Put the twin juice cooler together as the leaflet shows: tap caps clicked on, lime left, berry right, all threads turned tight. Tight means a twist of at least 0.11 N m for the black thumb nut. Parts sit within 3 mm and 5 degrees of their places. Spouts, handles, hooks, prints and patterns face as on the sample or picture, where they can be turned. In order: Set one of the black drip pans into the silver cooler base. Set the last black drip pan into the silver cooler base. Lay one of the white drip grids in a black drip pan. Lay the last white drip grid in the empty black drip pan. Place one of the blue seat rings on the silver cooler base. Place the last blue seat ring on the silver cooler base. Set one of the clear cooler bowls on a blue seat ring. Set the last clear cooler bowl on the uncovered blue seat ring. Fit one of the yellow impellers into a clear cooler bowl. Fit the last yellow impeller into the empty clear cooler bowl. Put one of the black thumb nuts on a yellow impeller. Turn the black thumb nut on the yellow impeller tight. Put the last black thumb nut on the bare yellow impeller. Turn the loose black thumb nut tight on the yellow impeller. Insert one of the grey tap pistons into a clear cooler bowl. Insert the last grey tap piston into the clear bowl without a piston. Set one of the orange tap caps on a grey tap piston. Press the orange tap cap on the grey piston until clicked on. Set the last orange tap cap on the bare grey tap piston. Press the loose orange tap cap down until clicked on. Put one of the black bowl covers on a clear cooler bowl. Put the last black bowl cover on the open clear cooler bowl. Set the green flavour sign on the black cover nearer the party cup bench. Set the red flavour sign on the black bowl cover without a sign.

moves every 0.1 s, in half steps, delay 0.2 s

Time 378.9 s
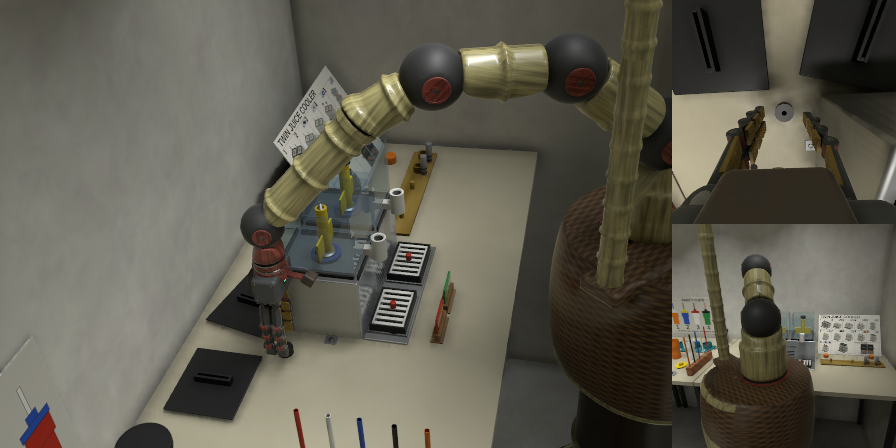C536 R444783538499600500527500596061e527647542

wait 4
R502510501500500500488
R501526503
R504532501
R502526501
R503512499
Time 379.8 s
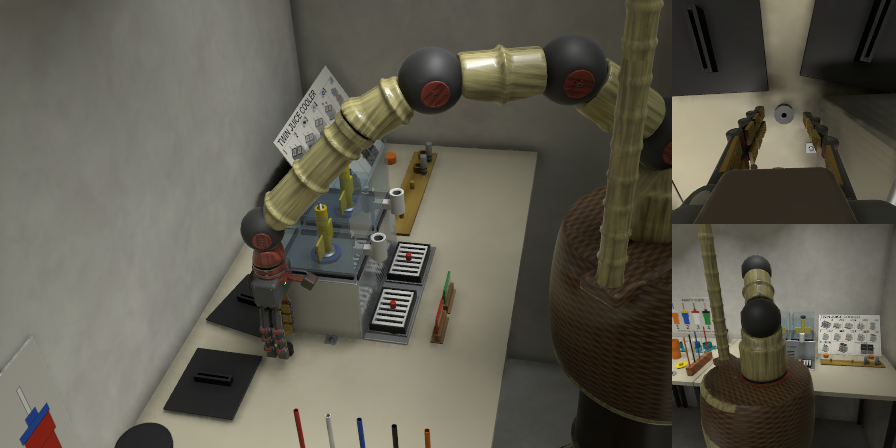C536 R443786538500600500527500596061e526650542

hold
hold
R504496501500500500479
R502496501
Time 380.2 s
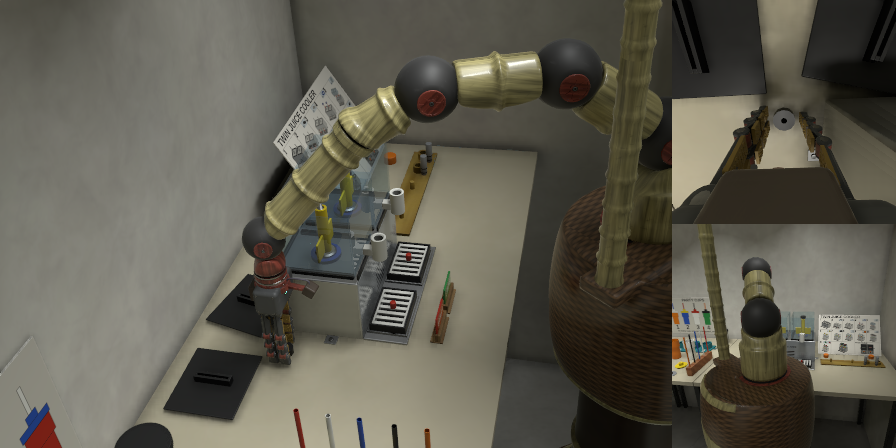C536 R443790538500600500527500596049e525653542

hold
hold
R504496499
hold
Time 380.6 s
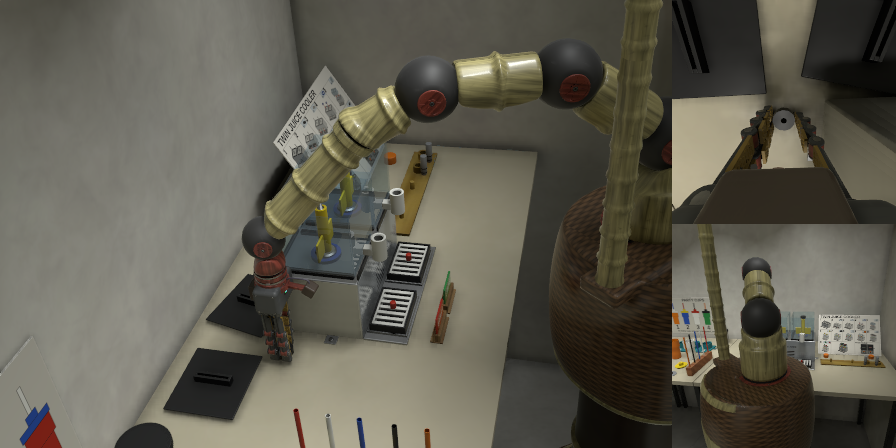C536 R443790538500600500527500596034e525653542

R504496499500500500493
R503496499500500500504
hold
hold
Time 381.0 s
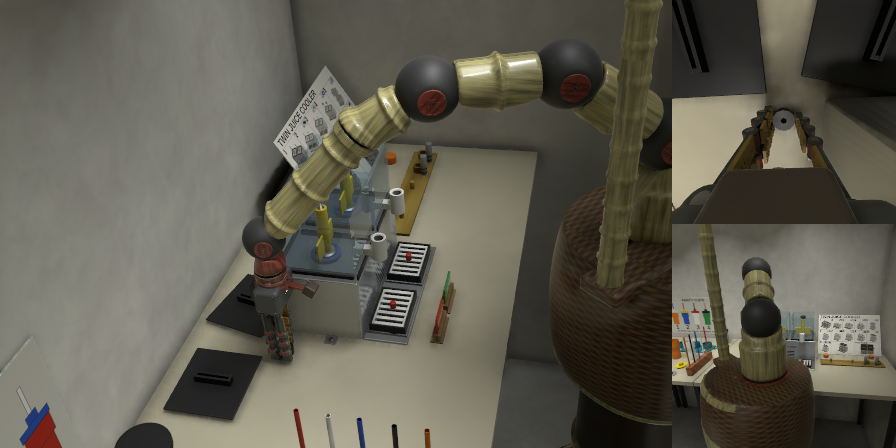C536 R443790538500600500527500596033e525653542

hold
R504496501
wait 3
R503480499
R503460499
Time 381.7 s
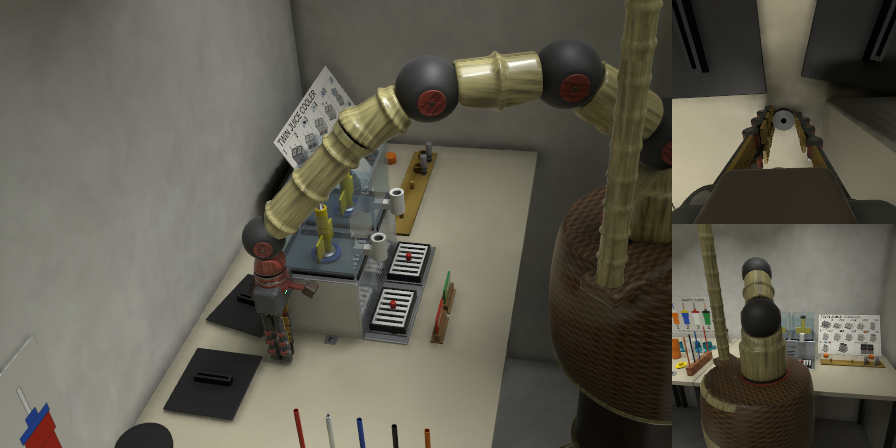C536 R443790538500600500527500596033e525653542

R503430499
R504408499500498500500
R508390502500492500500
R510382503500486500500
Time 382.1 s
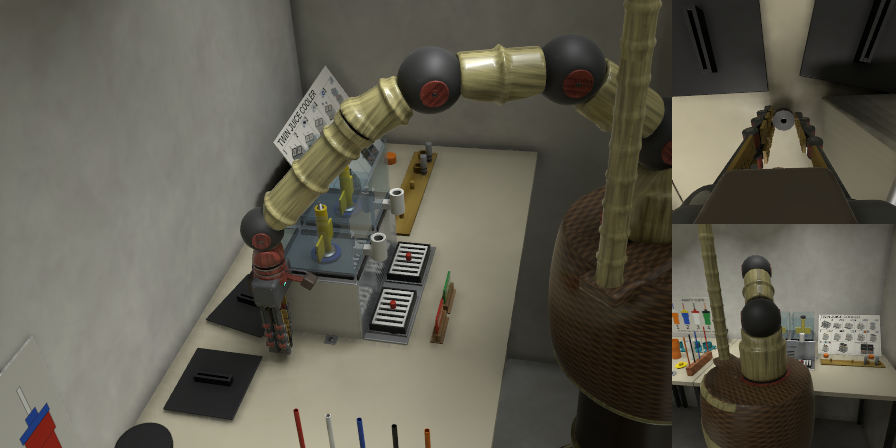C536 R443783538499600500527500596033e527647542

R511376504501482498500
R513376504501480498500
R515376505501474498500
R517374507499468497500
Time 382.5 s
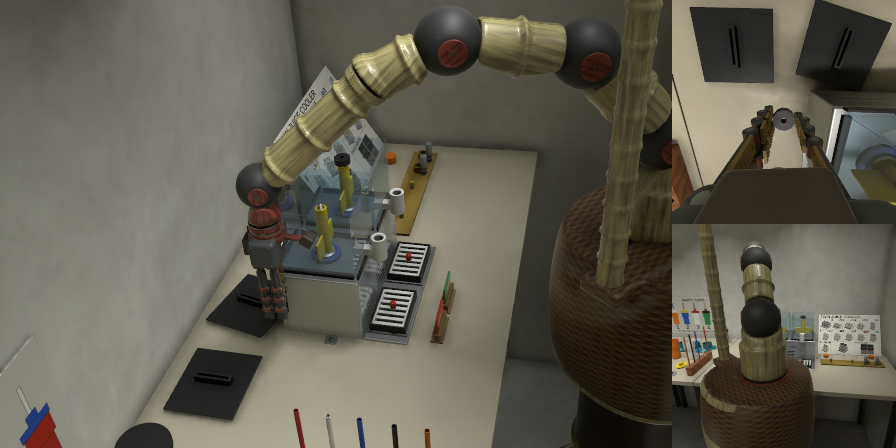C536 R445758539499600500518500598033e534631542

R518374508499466497500
R520378510501462498500
R522384511500458500500
R522398511501454498500
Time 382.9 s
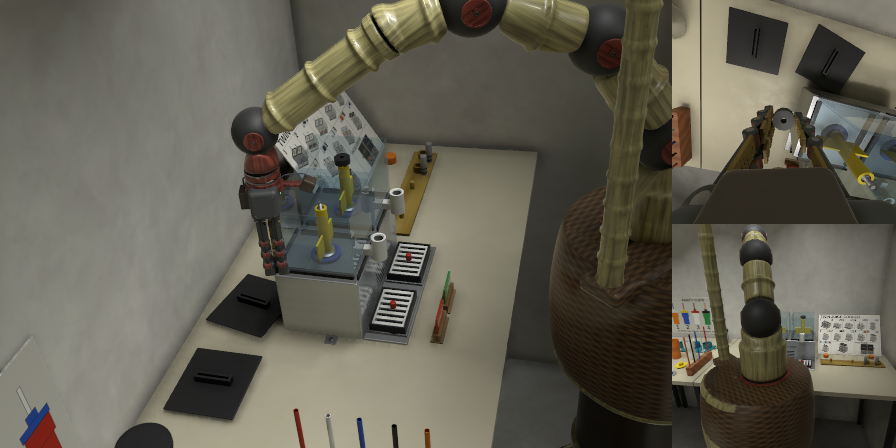C536 R448732540499600500496500600033e544616543

R522424515501446498500
R523448520501440498500
R526472523500432500500
R525482527502424501500
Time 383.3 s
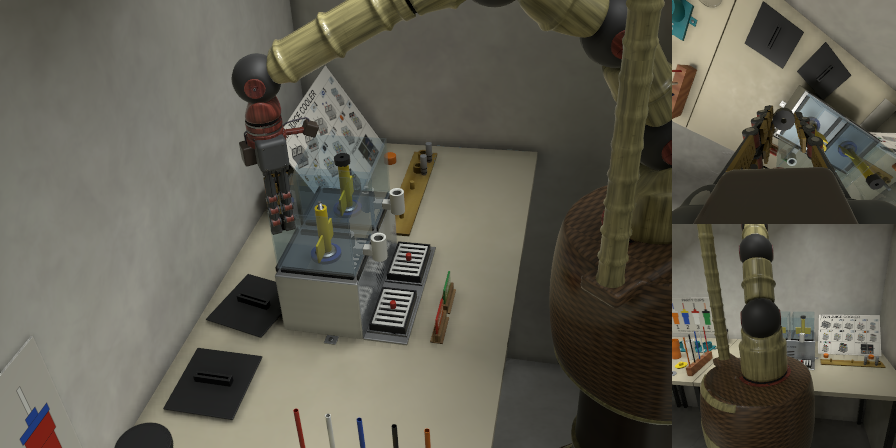C536 R451712543499600500466500594033e553606545

R528490532502416501500
R527492536500410500500
R526496537500406500500
R523496539500406500500
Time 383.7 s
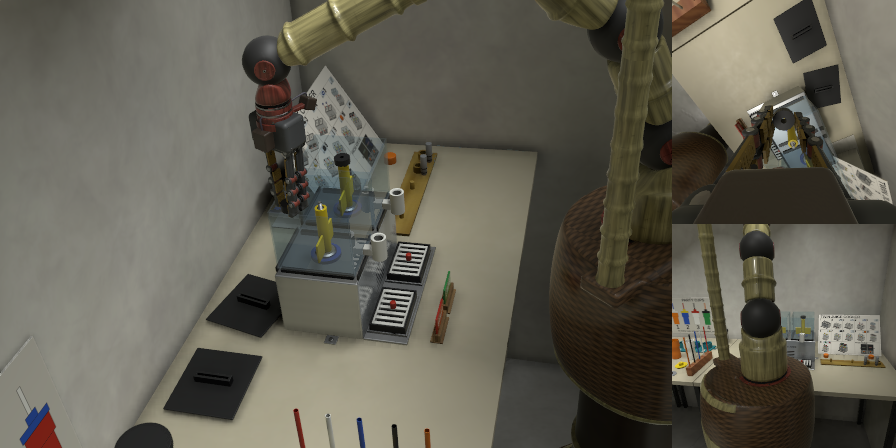C536 R457707549499600500417499556033e558602547

R523498539502406501500
R523498539502406501500
R526502537500406500500
R526512537500408500500
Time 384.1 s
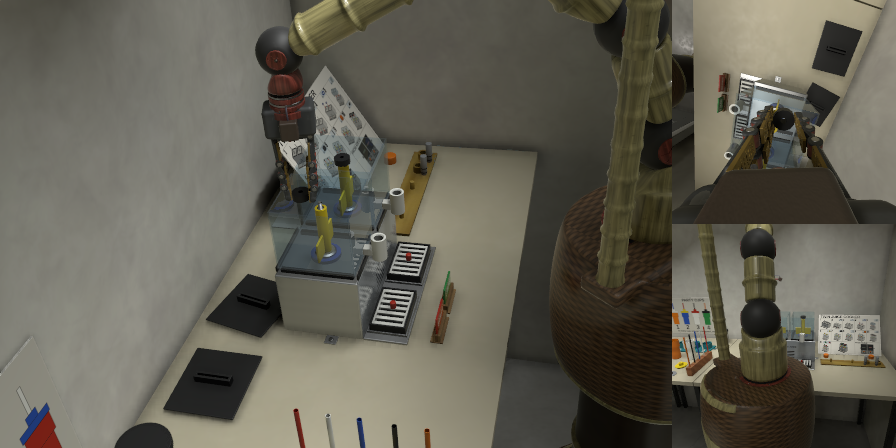C536 R461707557500600500400500498033e561600551

R522516536502416501500
R520516531502426501500
R516512522500442500500
R510508514500460500500
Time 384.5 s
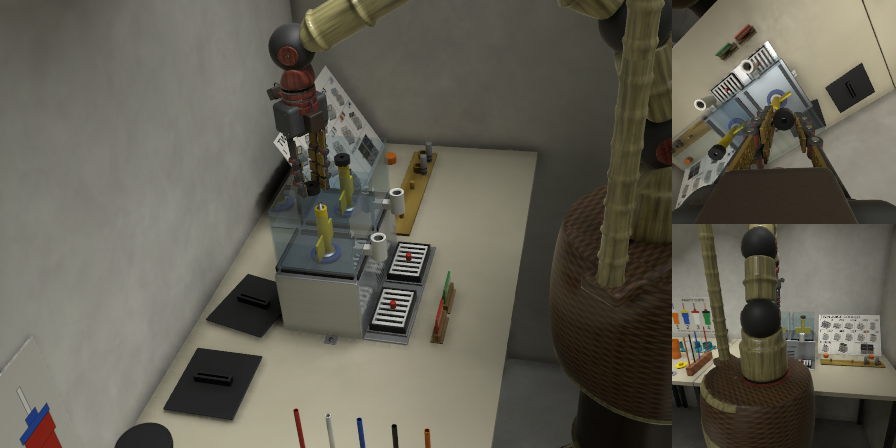C536 R466710566500600500430500429033e563599554

R508502509500476500500
R507500504500488500500
R506498502
hold
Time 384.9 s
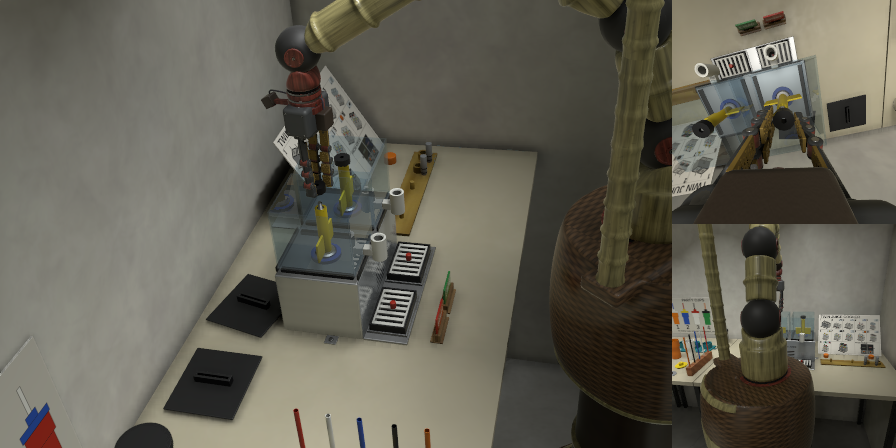C536 R468712570500600500456500410033e563599555

hold
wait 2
R503496499500498500500
hold
hold
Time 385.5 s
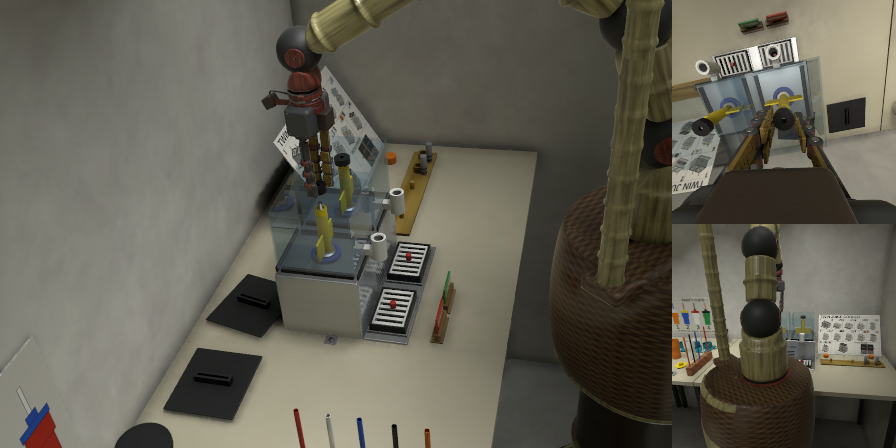C536 R468713570500600500459500409033e564599556

hold
R504508499
R504518499
R504522499
R503516499
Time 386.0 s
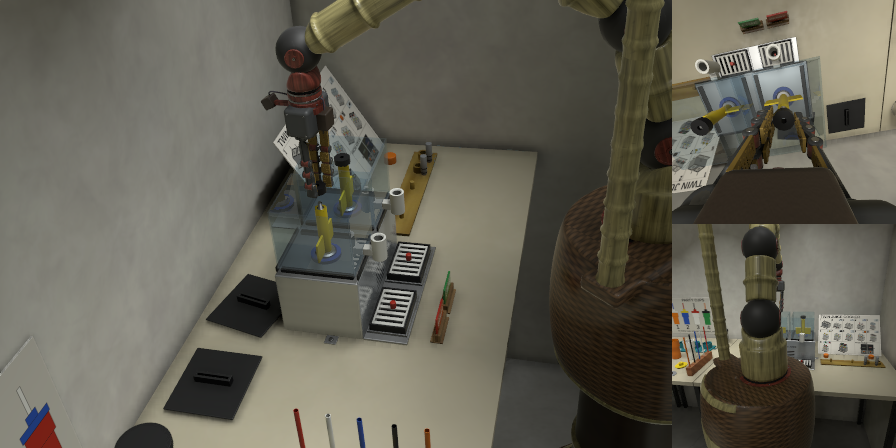C536 R468714570500600500460500409033e563600556

R504512499
R504508499
hold
hold
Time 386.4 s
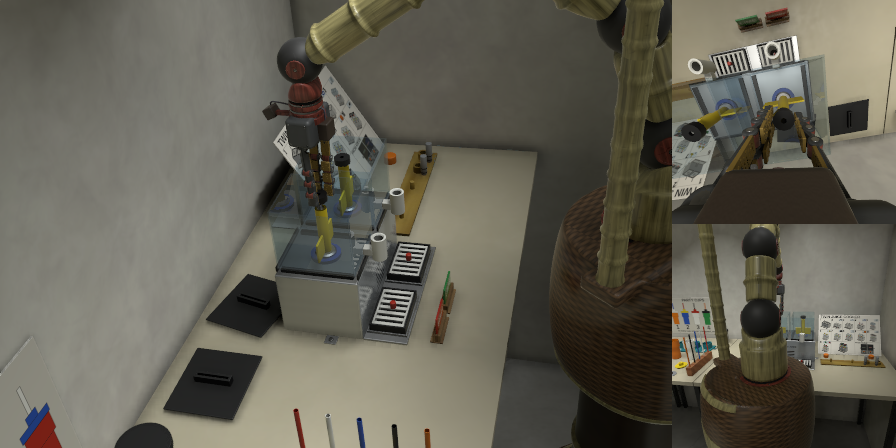C536 R468719570500600500460500409033e562601556

hold
R504500501
R504504499
R503506499
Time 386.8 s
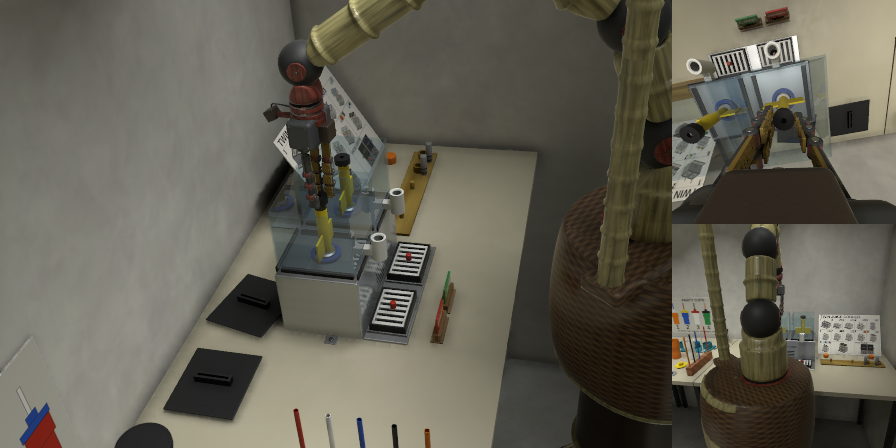C536 R468719570500600500459500409033e561601556

R503504499501506503500
R503500499501534503500
R503500499500566500500
R503500499498592499500
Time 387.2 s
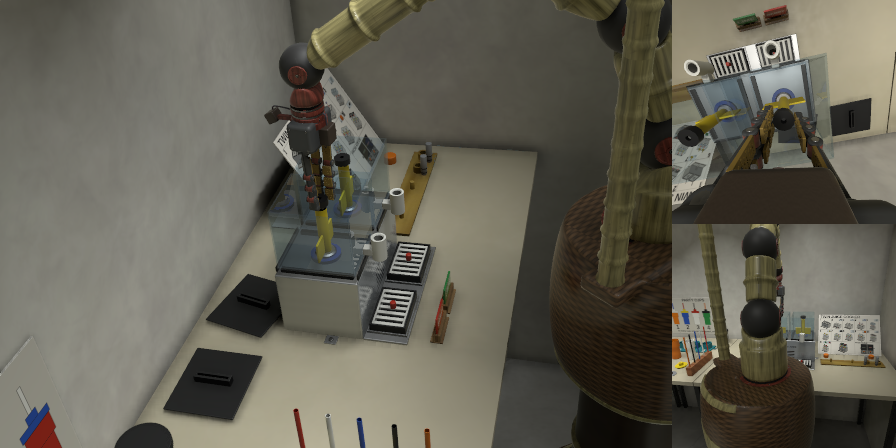C536 R468721570500600500458500409032e561602556

R503500499498608499500
R503500499500616500500
R503500499500616500500
R503500499500616500500
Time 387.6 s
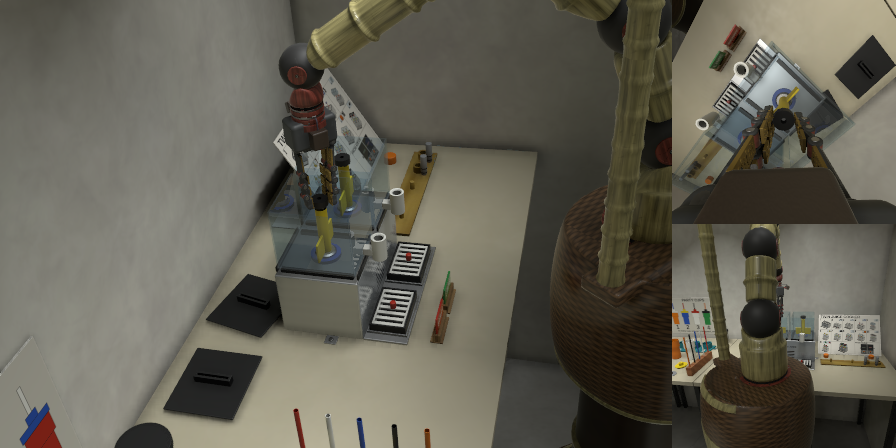C536 R468721570500600500412500452032e561602556

R504500499498616499500
R504500499497616501500
R504500499500616500500
R504500499500616500500
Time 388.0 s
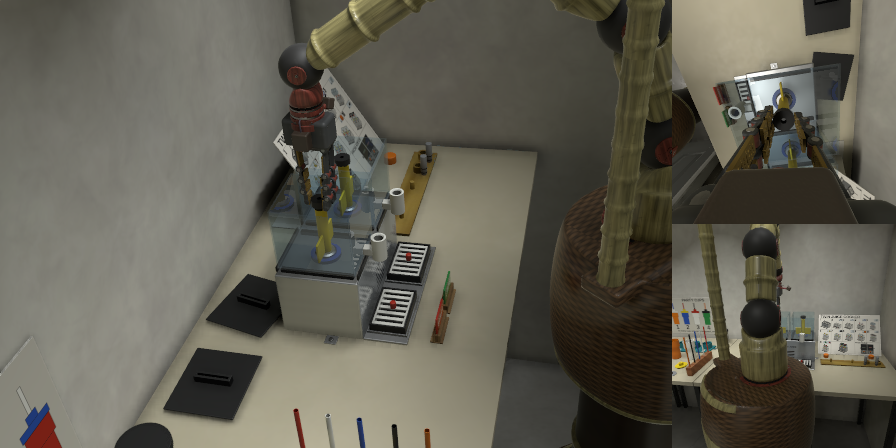C536 R468721570500600500412500547032e561602556

R504500499500616500500
R504500499498616499500
R504500499498614499500
R504500499500614500500
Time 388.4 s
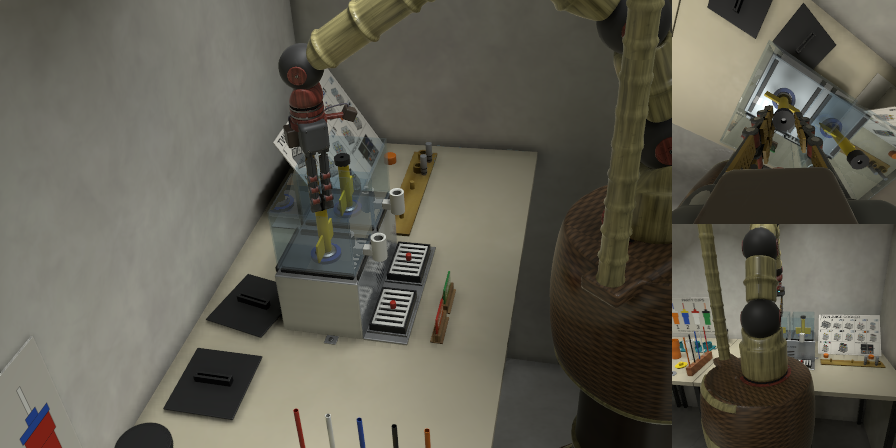C536 R468721571500600501469499595032e561602556

R504500499500616500500
R504500499499616502500
R505500497500616500500
R505500497500616500500
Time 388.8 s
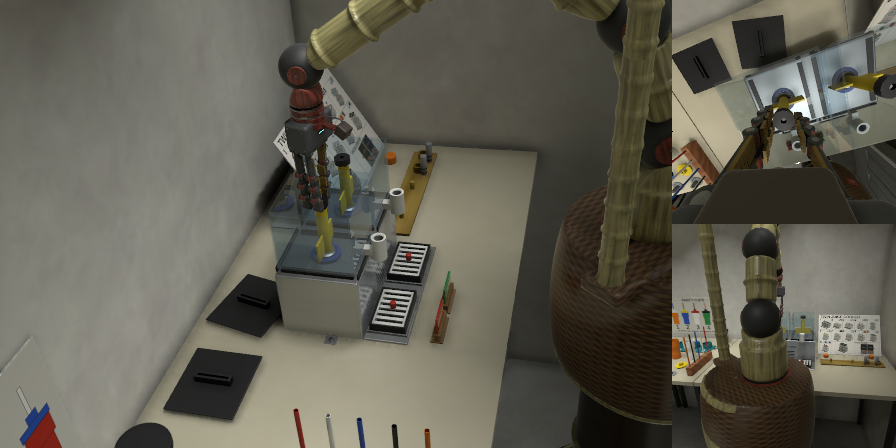C536 R468721571500600500561500579032e561602556

R505500497499616502500
R503500497497616501500
R503500497498616499500
R503500497500616500500
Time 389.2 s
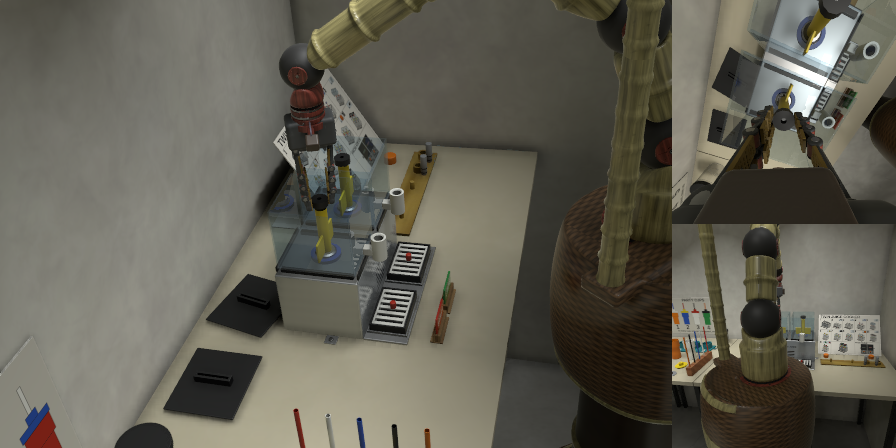C536 R468721571500600501600500504032e561602556

R503500497500616500500
R503500497500616500500
R503500499500612500510
R503500499500600500500
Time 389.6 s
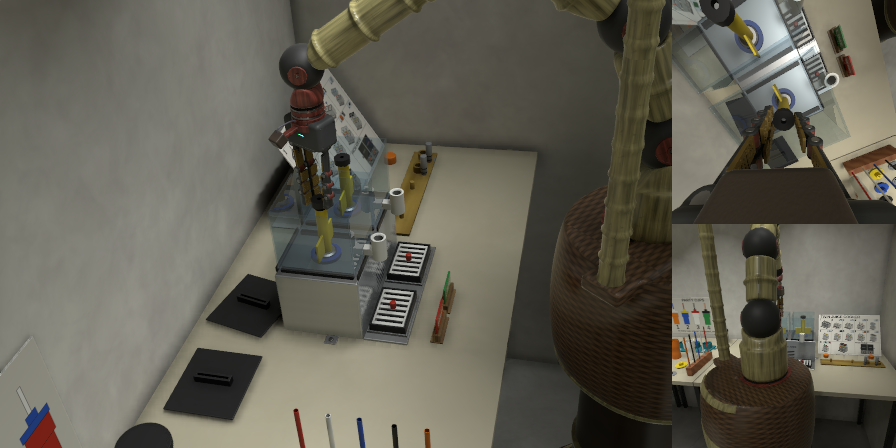C536 R469721571500600500567500426032e561602556

R503500499500582500500
R503500499499548502500
R504498499499512502500
R506494500500472500500
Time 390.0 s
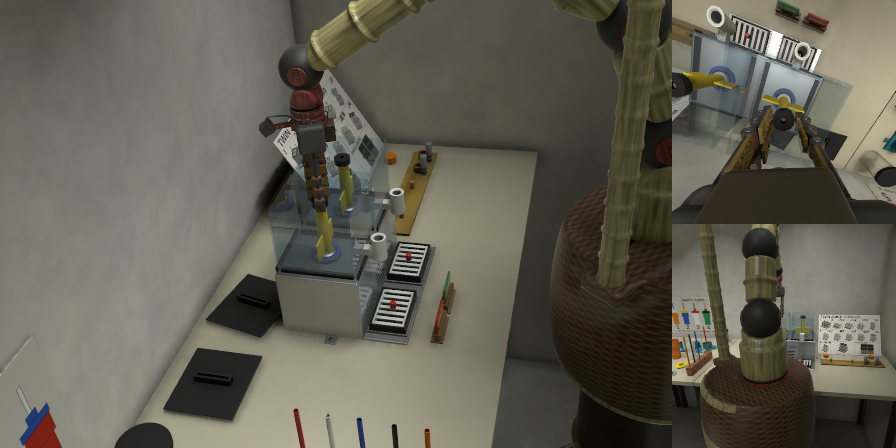C536 R468722570500600500506500400039e560602556

R504494499500438500500
R503496499500412500500
R503496499500398500500
R502496501500394500500
